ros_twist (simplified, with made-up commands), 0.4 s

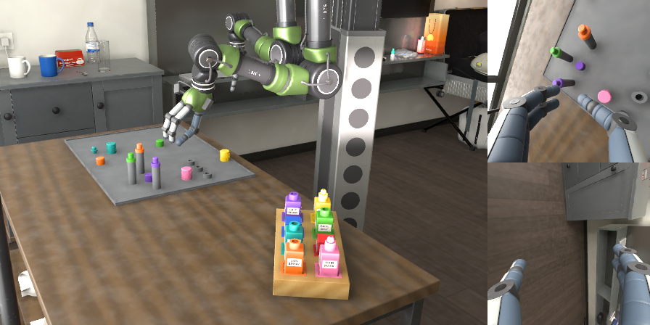R 224 -540 120, 26 -58 -77, 31 -71 63, 126, tips 0 -75 146, 12 74 147, -12 74 147. L 435 301 131, 53 20 -82, -56 -64 -52, 27, tips 0 22 146, 12 -21 146, -12 -21 147. Base. Camera 430 1627 574, -12 -92 -36, -99 12 2

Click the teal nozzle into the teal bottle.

right_twist: {linear: {x: 0.000, y: 0.000, z: 0.000}, angular: {x: 0.00, y: 0.00, z: 0.00}}
right_gripper: {position: 0.126}
right_thumb: {thumb_x: 0.000, thumb_y: 0.000, thumb_z: 0.000}
right_index: {index_x: 0.000, index_y: 0.000, index_z: 0.000}
right_middle: {middle_x: 0.000, middle_y: 0.000, middle_z: 0.000}
left_twist: {linear: {x: 0.203, y: -0.196, z: -0.020}, angular: {x: -0.53, y: 0.73, z: 0.94}}
left_gripper: {position: 0.026}
left_thumb: {thumb_x: 0.000, thumb_y: 0.000, thumb_z: 0.000}
left_index: {index_x: 0.000, index_y: 0.000, index_z: 0.000}
left_middle: {middle_x: 0.000, middle_y: 0.000, middle_z: 0.000}
cmd_vel: {linear: {x: 0.000, y: 0.000}, angular: {z: 0.000}}
